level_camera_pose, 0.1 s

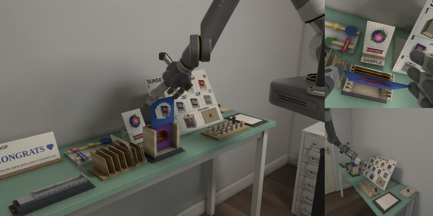R -5 289 1137, -45 70 55, 65 -17 74, 104, tips 0 -69 176, 30 58 178, 0 59 178, -30 65 178. Camera 538, 0 29 96, 100 1 0
R499572534455570555565483574104t500500500i500500500m500500500r500500500

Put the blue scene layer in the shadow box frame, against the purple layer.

R499573534455570555565483574089t500505501r500493500
